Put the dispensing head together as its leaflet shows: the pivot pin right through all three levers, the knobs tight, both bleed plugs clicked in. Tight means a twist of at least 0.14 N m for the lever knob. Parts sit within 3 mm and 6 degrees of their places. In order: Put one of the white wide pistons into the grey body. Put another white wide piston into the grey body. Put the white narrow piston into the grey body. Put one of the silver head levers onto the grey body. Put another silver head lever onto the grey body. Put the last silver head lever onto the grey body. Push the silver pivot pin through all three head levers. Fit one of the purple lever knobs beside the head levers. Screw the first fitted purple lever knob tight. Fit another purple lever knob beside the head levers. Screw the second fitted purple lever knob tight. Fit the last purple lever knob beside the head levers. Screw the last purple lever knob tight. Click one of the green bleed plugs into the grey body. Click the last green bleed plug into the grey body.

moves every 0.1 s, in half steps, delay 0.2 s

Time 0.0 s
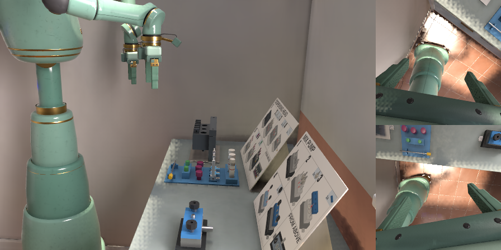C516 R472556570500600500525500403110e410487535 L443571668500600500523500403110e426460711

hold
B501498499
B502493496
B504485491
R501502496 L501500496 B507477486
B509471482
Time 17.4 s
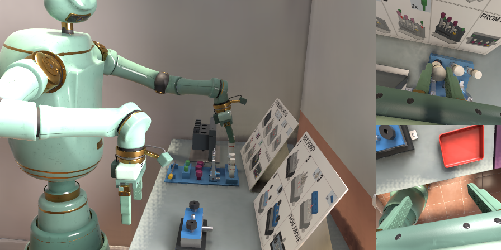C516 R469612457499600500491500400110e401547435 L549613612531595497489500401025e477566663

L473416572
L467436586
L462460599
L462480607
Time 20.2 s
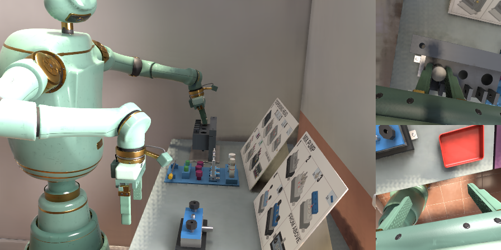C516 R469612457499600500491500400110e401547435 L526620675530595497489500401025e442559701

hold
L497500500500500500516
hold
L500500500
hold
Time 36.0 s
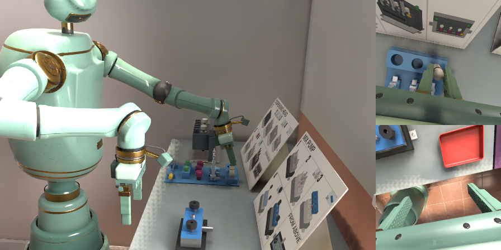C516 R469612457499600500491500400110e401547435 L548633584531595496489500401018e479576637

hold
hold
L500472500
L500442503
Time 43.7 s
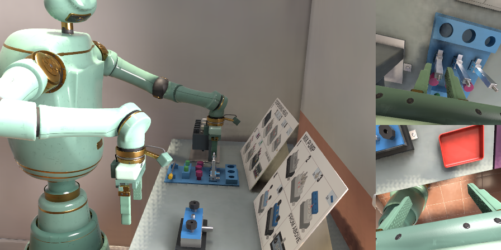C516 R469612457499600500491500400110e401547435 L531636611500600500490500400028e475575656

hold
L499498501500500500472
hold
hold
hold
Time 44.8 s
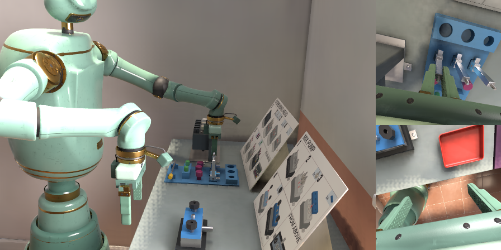C516 R469612457499600500491500400110e401547435 L532630611500600500490500401013e476573658

L460430525
L439444541
L423458550e461484577
L416466555
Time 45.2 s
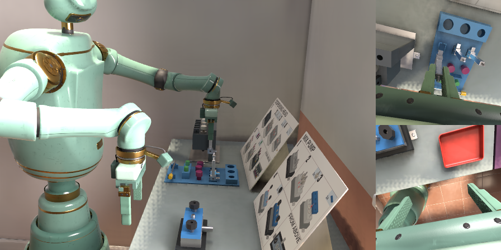C516 R469612457499600500491500400110e401547435 L524615616501600500490500400013e474566669

L416472557
L417472562
L432476573
L450480586
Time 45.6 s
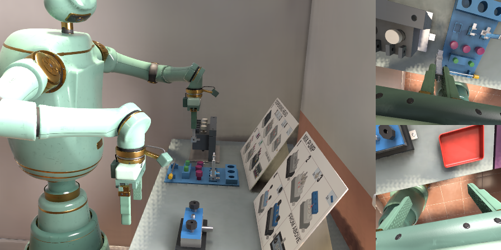C516 R469612457499600500491500400110e401547435 L507608628501600500490500400013e463561686

L474488596
L494496602
L506498606
L510498605
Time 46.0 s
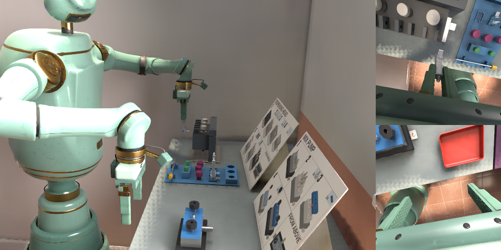C516 R469612457499600500491500400110e401547435 L500606648500600499490499401013e449555699

L512500603
L515498601
L521500581
L524500555
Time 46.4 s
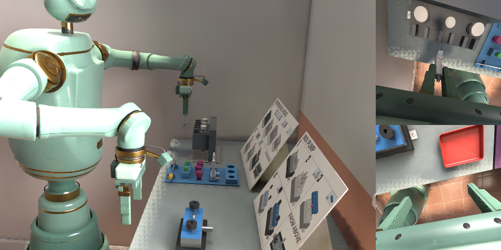C516 R469612457499600500491500400110e401547435 L503606670499600499490499401013e440551704

L515502527
L504500507
L500498500
L500498500500502500500
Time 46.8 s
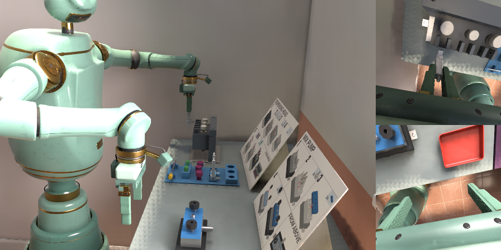C516 R469612457499600500491500400110e401547435 L507606678499600500490500400013e439551704

hold
hold
L511500497501498499500
L523500495
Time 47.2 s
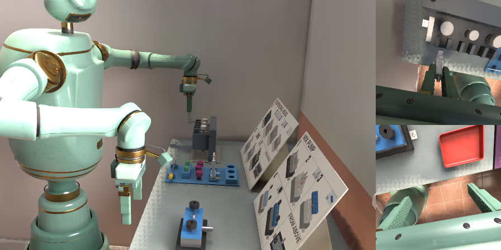C516 R469612457499600500491500400110e401547435 L507606678499600500489500401013e440551704

L518500496
hold
L499498501501500499500
L499498501
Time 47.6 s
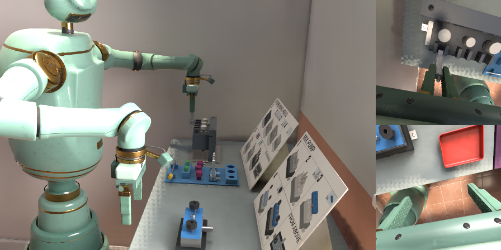C516 R469612457499600500491500400110e401547435 L510606677500600500490500400013e443552703

hold
hold
L503500500
L506502500
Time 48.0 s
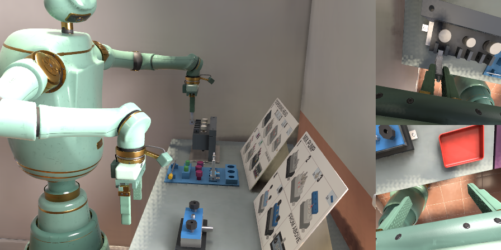C516 R469612457499600500491500400110e401547435 L510606677500600501490501401013e443552703

L506502500
L504500499
L504498499
L507498499
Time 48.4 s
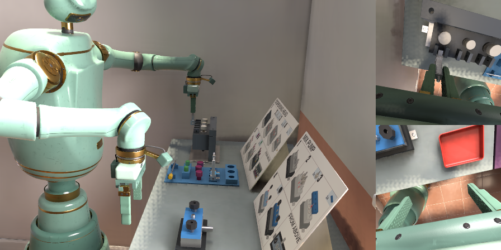C516 R469612457499600500491500400110e401547435 L512607677500600501490501401013e444553702

L508498500
L510498499
L510498499
L510500499
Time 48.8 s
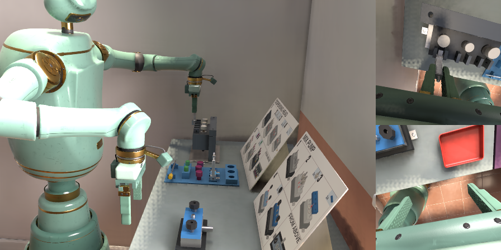C516 R469612457499600500491500400110e401547435 L514607677500600501490501401013e445554701

L510500499
L511498500
L511498500
L510500499
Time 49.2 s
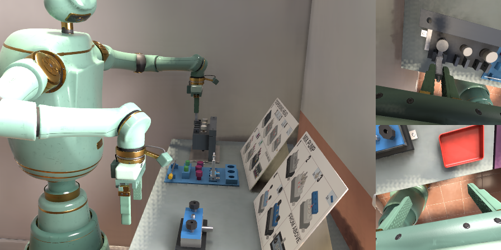C516 R469612457499600500491500400110e401547435 L516607677500600501490501400013e447554700

hold
L500502500
hold
hold
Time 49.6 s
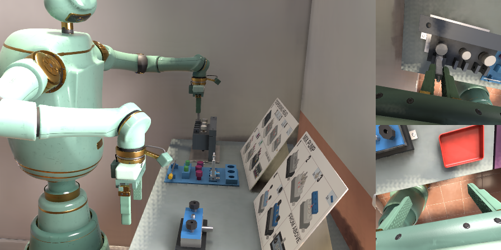C516 R469612457499600500491500400110e401547435 L517607676500600501490501401013e449555699

hold
L500500500500502503515
hold
L500500500500500500500
hold
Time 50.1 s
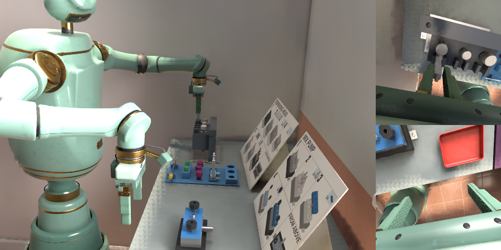C516 R469612457499600500491500400110e401547435 L517607676499600501489501401028e449555699

hold
hold
L528490495
L554484483
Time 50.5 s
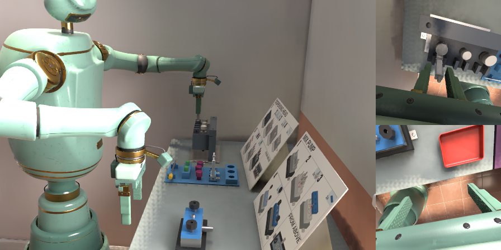C516 R469612457499600500491500400110e401547435 L517607676499600501489501401028e449555699

L550488448
L532498413
L518502393
L509506387
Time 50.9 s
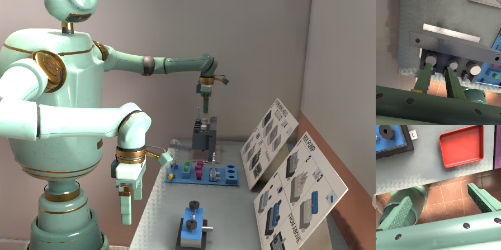C516 R469612457499600500491500400110e401547435 L527605666499600501489501401028e459557691

L505508385499500499500
L505508385e540518449
L505510388
L505516388
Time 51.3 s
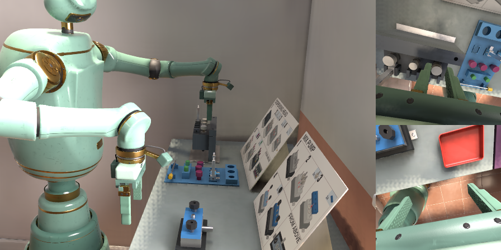C516 R469612457499600500491500400110e401547435 L528607641500600501490501401028e468560681

L505524391
L504534393
L505544397
L506548401
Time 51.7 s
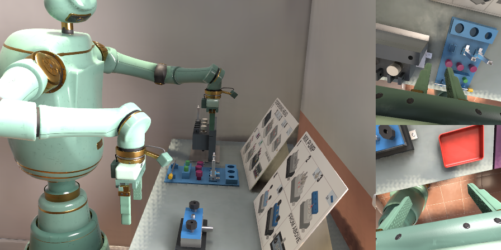C516 R469612457499600500491500400110e401547435 L529612618500600501490501401028e476563666

L505546419
L502538439499500499500
L500520469
L500506492
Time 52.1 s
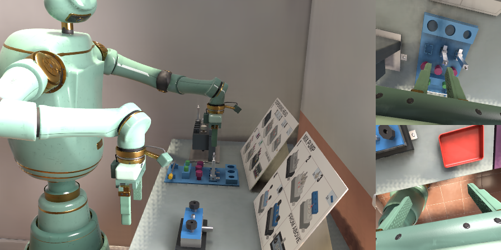C516 R469612457499600500491500400110e401547435 L530622599500600501490501401028e480568651

hold
hold
L499524501497500500500
L499550501
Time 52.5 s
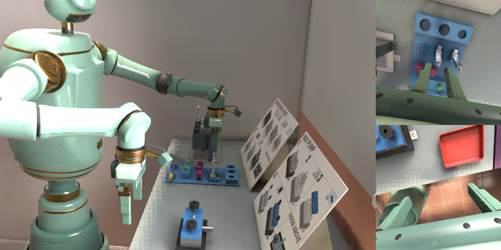C516 R469612457499600500491500400110e401547435 L530623598500600500490500401028e480569650

L499558501
L500550500
L500530500
hold
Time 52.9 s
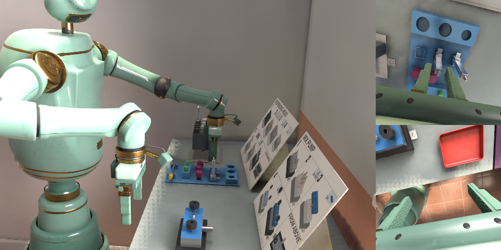C516 R469612457499600500491500400110e401547435 L530634598500600499490499401028e478574649

hold
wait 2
L500500500500500500472
hold
hold
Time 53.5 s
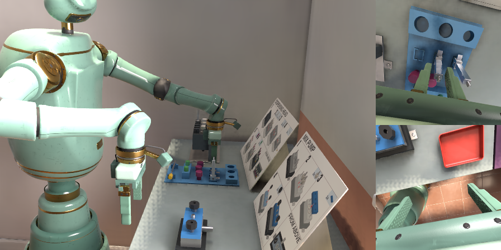C516 R469612457499600500491500400110e401547435 L530635598500600499490499401028e478575648

hold
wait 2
L500470500
L499438501
L493420507
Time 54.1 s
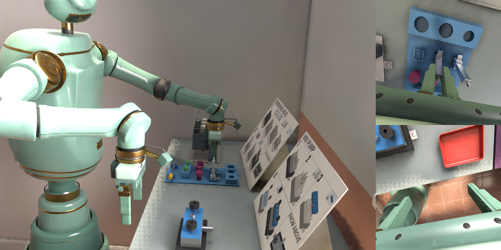C516 R469612457499600500491500400110e401547435 L530635598500600499490499401013e478574649

L484418518
L461432541
L442452563e474482582
L429464576e461486592
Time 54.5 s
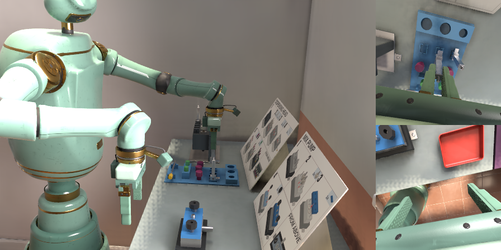C516 R469612457499600500491500400110e401547435 L528619601501600499489499401013e479567658

L424470580e454482593
L422474580e448478590
L424474580
L433476589
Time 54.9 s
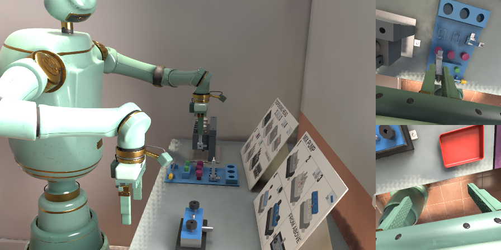C516 R469612457499600500491500400110e401547435 L513611617501600499490499401013e469563678

L446480596
L467486603503500503500
L486492609
L501496612
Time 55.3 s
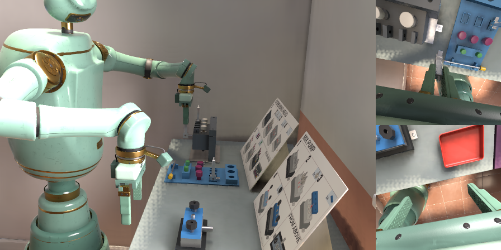C516 R469612457499600500491500400110e401547435 L501606636500600499489499401013e454557695

L510500608
L523502581
L535500553
L537500523
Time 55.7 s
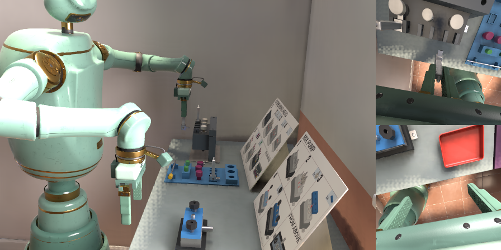C516 R469612457499600500491500400110e401547435 L502606659499600500489500401013e444552702

L532500504
L517500497
hold
hold
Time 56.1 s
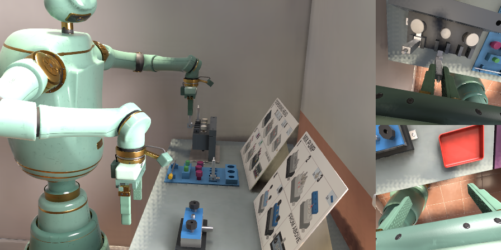C516 R469612457499600500491500400110e401547435 L509606663499600500489500401013e447554700

hold
L500498500
L503498500
L504500499500498497500
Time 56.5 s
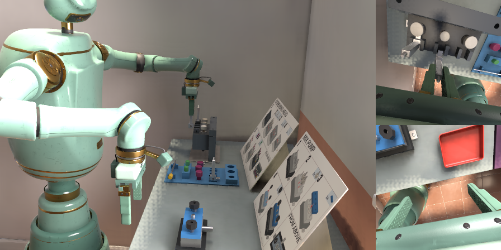C516 R469612457499600500491500400110e401547435 L509606663499600500490500401013e447554700

L504500499
L504500499
L506498500
L506498500
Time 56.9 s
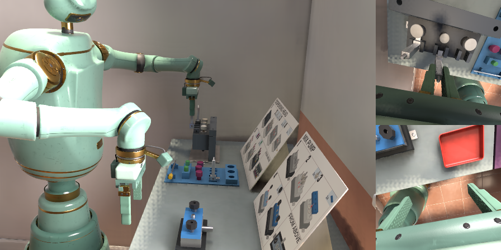C516 R469612457499600500491500400110e401547435 L510607663501600500490500400013e448554700

L507498499
L510500499
L510500499
L510498499
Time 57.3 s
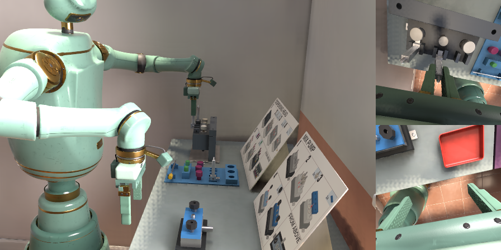C516 R469612457499600500491500400110e401547435 L512607663501600500490500400013e449555699

L510498499
L510498499
L511500500
L511500500
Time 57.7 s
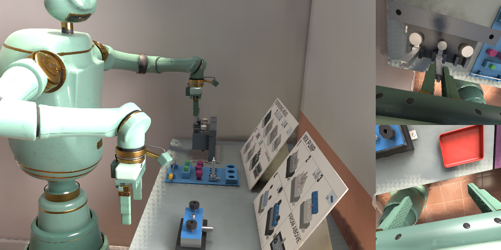C516 R469612457499600500491500400110e401547435 L515607662500600500490500400013e451555697

L507500499
L503500500
L500500500
hold
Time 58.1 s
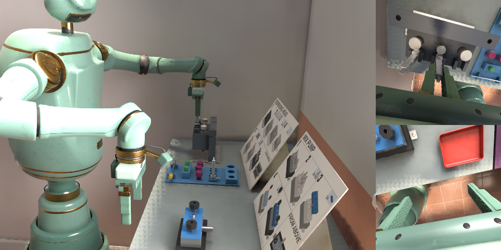C516 R469612457499600500491500400110e401547435 L516607662501600500490500400013e452556696

hold
L500500500500500500515
hold
hold
hold
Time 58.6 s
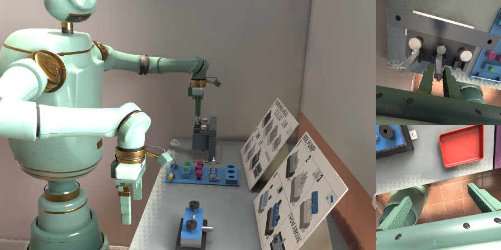C516 R469612457499600500491500400110e401547435 L516607662501600500490500400028e452556696

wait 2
L527490496
L551484486
L551490452
L537500418
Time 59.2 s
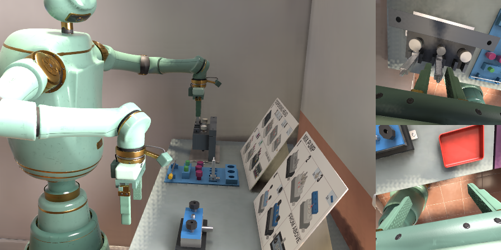C516 R469612457499600500491500400110e401547435 L520606662501600500490500400028e457556693

L523506396500500500500
L512510390e547518442
L509514390e543520441
L508516391e542518437
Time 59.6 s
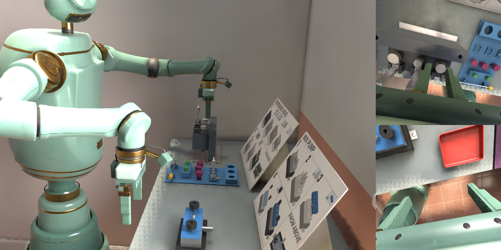C516 R469612457499600500491500400110e401547435 L527606644500600500490500400028e468559681

L506520393500502500500
L504524393
L502530394
L502534397
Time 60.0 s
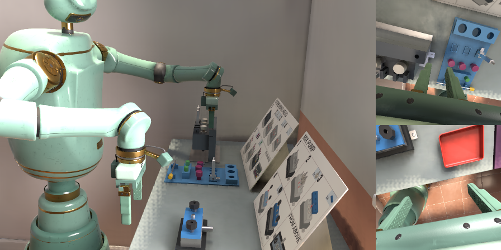C516 R469612457499600500491500400110e401547435 L529610620500600501490501401028e477563666

L501538398
L499540400
L499534414
L499526434497500500500
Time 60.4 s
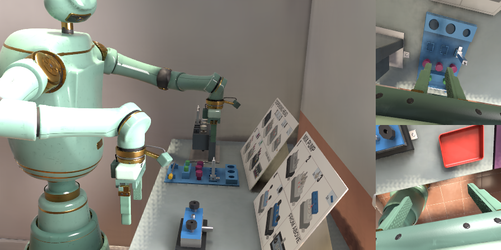C516 R469612457499600500491500400110e401547435 L529618598499600501490501401028e481567649

L499514465
hold
L499500501
hold
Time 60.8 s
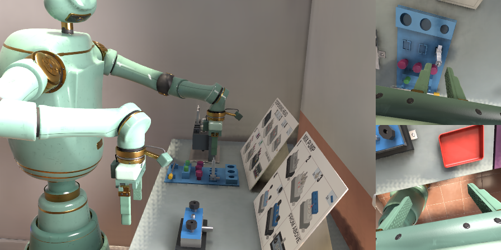C516 R469612457499600500491500400110e401547435 L529623586499600500490500401028e482568641

L500504500
L500526500501500499500
L499548501
L499556501
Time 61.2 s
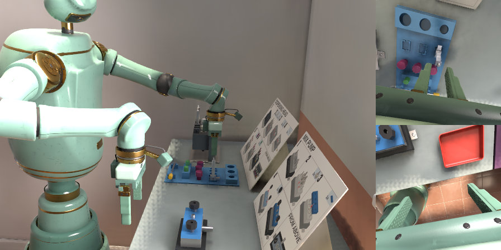C516 R469612457499600500491500400110e401547435 L529624586500600500490500401028e482569640

L500550503
L500530500
hold
hold
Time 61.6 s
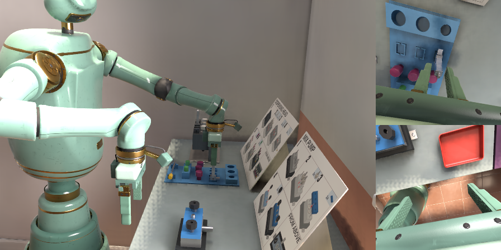C516 R469612457499600500491500400110e401547435 L529635586499600500490500401028e480574638

hold
hold
L499498501500500500472
hold
hold
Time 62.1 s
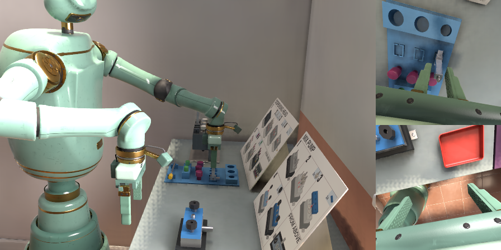C516 R469612457499600500491500400110e401547435 L529635586500600500490500401016e480574639

hold
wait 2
L500472500
L500442500
L496424507
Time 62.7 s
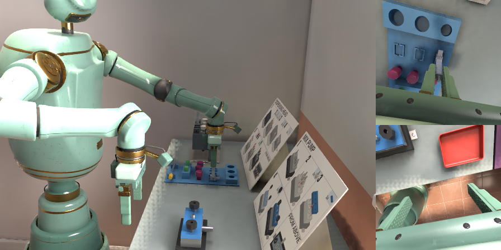C516 R469612457499600500491500400110e401547435 L529633586500600500490500401013e480573639

L489420517
L470434541
L456452566
L446468582
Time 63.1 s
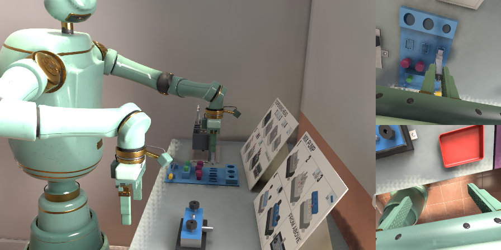C516 R469612457499600500491500400110e401547435 L526618590501600500490500401013e482566648

L443474587
L438478589e458490594
L438478589
L441480589
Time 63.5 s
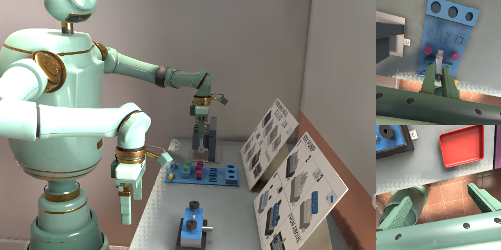C516 R469612457499600500491500400110e401547435 L515612608501600500490500401013e475564669

L443480590
L448482593
L458484597
L474490602
